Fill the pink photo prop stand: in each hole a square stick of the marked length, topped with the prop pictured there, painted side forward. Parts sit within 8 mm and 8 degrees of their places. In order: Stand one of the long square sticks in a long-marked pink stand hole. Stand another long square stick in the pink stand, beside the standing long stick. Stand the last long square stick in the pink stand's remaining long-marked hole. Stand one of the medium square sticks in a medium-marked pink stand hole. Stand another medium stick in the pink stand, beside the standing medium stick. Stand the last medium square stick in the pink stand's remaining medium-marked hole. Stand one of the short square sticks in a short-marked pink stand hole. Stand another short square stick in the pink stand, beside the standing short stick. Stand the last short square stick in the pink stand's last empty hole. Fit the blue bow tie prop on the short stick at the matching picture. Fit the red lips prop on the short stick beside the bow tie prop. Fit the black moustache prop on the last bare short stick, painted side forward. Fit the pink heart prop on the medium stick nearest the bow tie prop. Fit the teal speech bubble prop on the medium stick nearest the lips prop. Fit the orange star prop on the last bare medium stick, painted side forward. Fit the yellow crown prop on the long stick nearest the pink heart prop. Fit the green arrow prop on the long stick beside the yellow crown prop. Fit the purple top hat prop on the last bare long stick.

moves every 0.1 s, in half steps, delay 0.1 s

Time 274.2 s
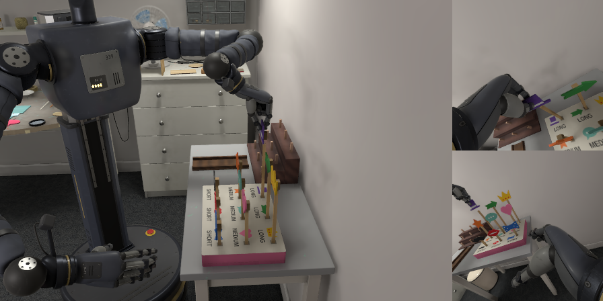C528 R442648408530546584595492471096t515488623i521606624m504606625r487607622l472604602e347605422 L525607493514599502401514490000t515460625i517445626m507454563r490457556l478459551e519561567

hold
hold
hold
L500500502
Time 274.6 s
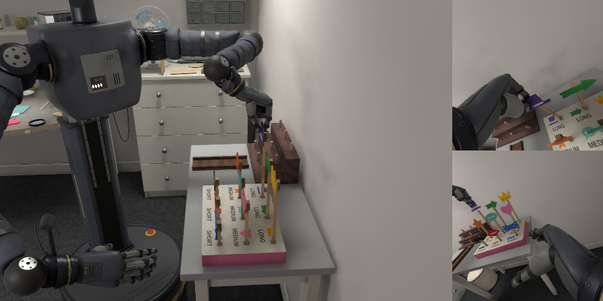C528 R442648408530546584595492471096t515488623i521606624m504606625r487607622l472604602e347605422 L525608493514599501401514490000t515460625i517445626m507454563r490457556l478459551e519562567

hold
hold
hold
L500504500502496498500
L500508500502494498500e501492488
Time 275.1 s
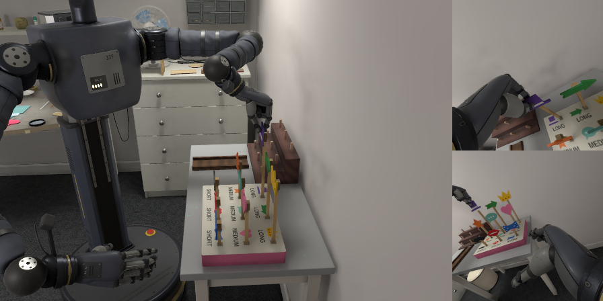C528 R442648408530546584595492471096t515488623i521606624m504606625r487607622l472604602e347605422 L525608493514599501401514490000t515460625i517445626m507454563r490457556l478459551e519562566

L498512500502494498500e499490488
L500514500e499496488
L500518500e499500494
L500514500
